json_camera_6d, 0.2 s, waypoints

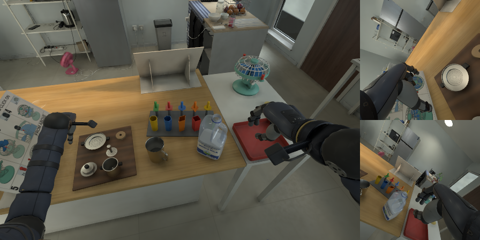R 206 24 473, -8 36 93, -17 -93 34, 20, tips 15 29 124, 24 64 125, 6 65 125, -10 40 66, -21 39 59. L -475 49 775, -34 61 71, 24 79 -57, 62, tips 15 6 124, 15 -98 125, 6 -43 75, -10 -40 68, -21 -39 60. Base. Head 10 48. Camera 1621, 0 -67 -74
{"right": {"position": [0.206, 0.024, 0.473], "rotation": [-0.983, 0.126, -0.134, -0.166, -0.925, 0.342], "gripper": 0.020, "thumb": [0.015, 0.029, 0.124], "index": [0.024, 0.064, 0.125], "middle": [0.006, 0.065, 0.125], "ring": [-0.010, 0.040, 0.066], "little": [-0.021, 0.039, 0.059]}, "left": {"position": [-0.475, 0.049, 0.775], "rotation": [0.909, 0.026, 0.416, 0.237, 0.788, -0.568], "gripper": 0.062, "thumb": [0.015, 0.006, 0.124], "index": [0.015, -0.098, 0.125], "middle": [0.006, -0.043, 0.075], "ring": [-0.010, -0.040, 0.068], "little": [-0.021, -0.039, 0.060]}, "base": [0.000, 0.000, 0.000], "head": [0.173, 0.837]}

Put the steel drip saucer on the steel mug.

{"right": {"position": [0.206, 0.024, 0.474], "rotation": [-0.983, 0.126, -0.134, -0.166, -0.925, 0.342], "gripper": 0.021, "thumb": [0.015, 0.030, 0.124], "index": [0.024, 0.064, 0.125], "middle": [0.006, 0.065, 0.125], "ring": [-0.009, 0.040, 0.064], "little": [-0.021, 0.039, 0.060]}, "left": {"position": [-0.481, 0.059, 0.812], "rotation": [0.913, 0.023, 0.407, 0.232, 0.791, -0.566], "gripper": 0.042, "thumb": [0.015, -0.008, 0.124], "index": [0.015, -0.085, 0.125], "middle": [0.006, -0.043, 0.075], "ring": [-0.010, -0.040, 0.066], "little": [-0.022, -0.039, 0.061]}, "base": [0.000, 0.000, -0.001], "head": [0.172, 0.838]}
